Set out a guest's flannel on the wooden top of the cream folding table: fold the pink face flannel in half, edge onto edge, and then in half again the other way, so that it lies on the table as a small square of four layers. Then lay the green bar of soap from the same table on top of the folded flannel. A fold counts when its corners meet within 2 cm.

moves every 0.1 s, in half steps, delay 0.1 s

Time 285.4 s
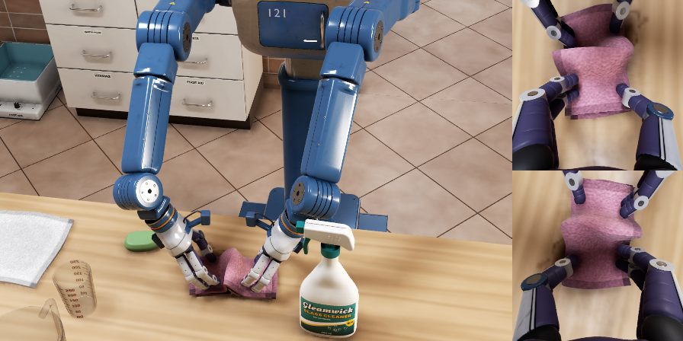C541 R465772492550586494504491401054t500464645i512535647m488535646e449676567 L488772489450586503523510597054t500536646i512465647m488465647e541671552

R516518530504500489500 L490502510503502510500t500501500
R516518530504500489500 L492502512502502512500
R515520529505500491500 L492502512500500510500
R514518530507502492500m500501501 L494502512
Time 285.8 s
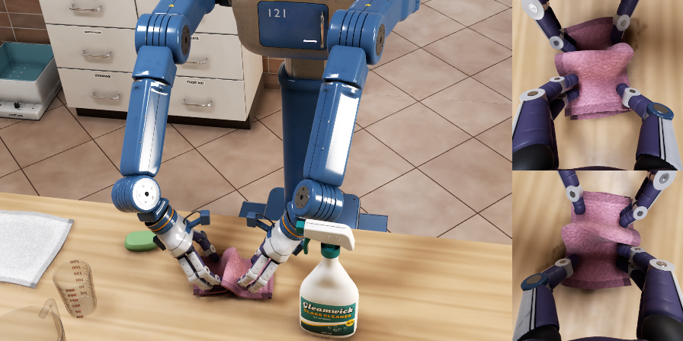C541 R467772491555583493504489401054t500464645i512535647m488535646e448678567 L487772489445583504523511597054t500536646i512465647m488465647e541672552

hold
hold
Lt500501500
R508514529t500493500i500505499m500506500 L500498510
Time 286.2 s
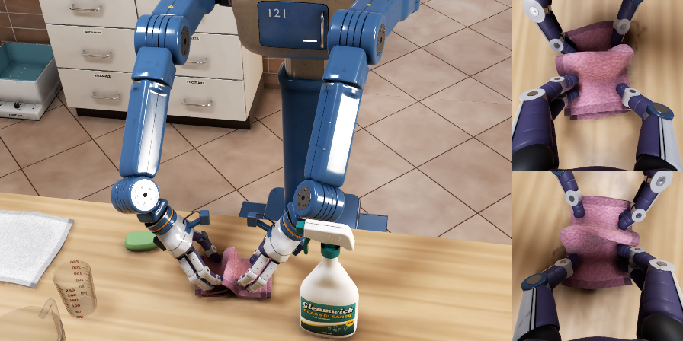C541 R467772491556582493503490401054t500464645i512535647m488535647e448678567 L486772489444582504523511597054t500536646i512465647m488465647e542672552

R500498528504498499500t500485500i500511499m500514500 L507482509
R492480529506496501500t500484500m500516500 L518464506
R492470529504490505500t500487500i500507500m500514499 L522456505500500497500
R500476533502484509500t500498500m500503499 L526462507501498494500t500499500
